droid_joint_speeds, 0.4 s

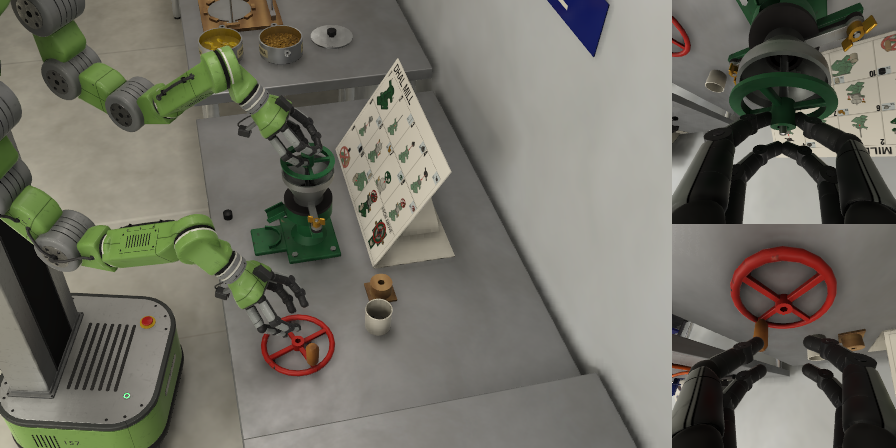R joints 14 -7 41 81 28 -84 -71, 639 -324 96, 70 -11 -71, 16 99 0, 43, tips 18 -30 146, 18 30 147, -18 29 146, -18 -29 147. L joints -25 6 62 64 21 -107 -42, 655 -11 259, 70 -8 -71, 12 99 1, 20, tips 19 17 147, 18 -19 147, -18 -7 143, -18 4 143. Torso joints 677. Base. Camera 761 -1245 1290, -3 70 -71, 100 5 1

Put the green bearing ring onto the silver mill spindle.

[0.00, 0.00, 0.00, 0.00, 0.00, 0.00, 0.00, 0.66, 0.000, 0.000, 0.000, 0.000, 0.000, 0.000, 0.000, 0.000, 0.000, 0.000, 0.000, 0.000, 0.00, -0.05, -0.07, 0.02, -0.06, 0.13, -0.04, 0.96, 0.000, 0.000, 0.000, 0.000, 0.000, 0.000, 0.000, 0.000, 0.000, 0.000, 0.000, 0.000, 0.000, 0.000, 0.000, 0.000]
